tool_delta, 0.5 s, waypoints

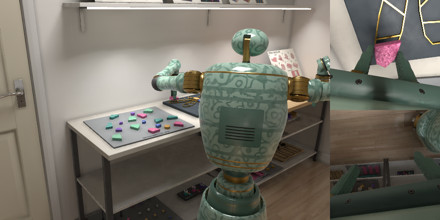R 840 486 1558, 0 100 0, -70 0 -71, 110. L 62 572 1964, 0 100 0, 27 0 -96, 44. Base. Camera 638, 0 32 95, 100 0 0

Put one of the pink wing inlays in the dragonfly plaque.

R500500500 L499501504500500500496 B500500500
